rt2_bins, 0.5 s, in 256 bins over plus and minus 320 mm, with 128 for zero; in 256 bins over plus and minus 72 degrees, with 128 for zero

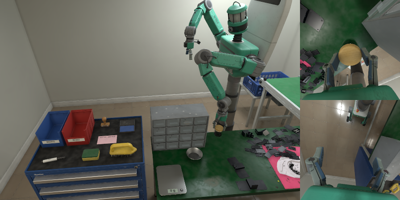R 385 -111 524, 0 0 -100, 0 100 0, 116. L 258 414 168, 1 0 -100, 87 -50 1, 57. Base. Camera 804 1527 1145, -4 -85 -53, -100 7 -4

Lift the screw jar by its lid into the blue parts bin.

0 128 128 128 128 128 128 0 129 131 138 128 128 128 150 128 128 128
